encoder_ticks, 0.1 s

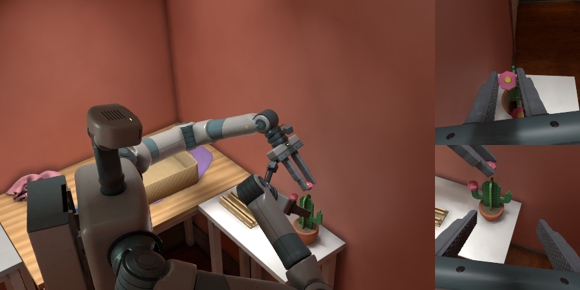R joints 70 18 -62 130 -137 100 60, 576 42 285, 62 37 -69, 51 -86 0, 100. L joints 60 46 -47 103 -96 69 -14, 694 179 240, 36 -61 -71, -86 -51 0, 31. Torso joints 702. Base. Camera 51 -1132 1372, 21 81 -55, 96 -28 -6
2840,2256,1343,3532,485,3190,2731,100,2733,2577,1515,3214,958,2838,1887,31,702,0,0,2048

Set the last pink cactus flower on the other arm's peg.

2840,2257,1344,3531,485,3189,2730,100,2737,2542,1499,3203,928,2832,1904,0,702,0,0,2048
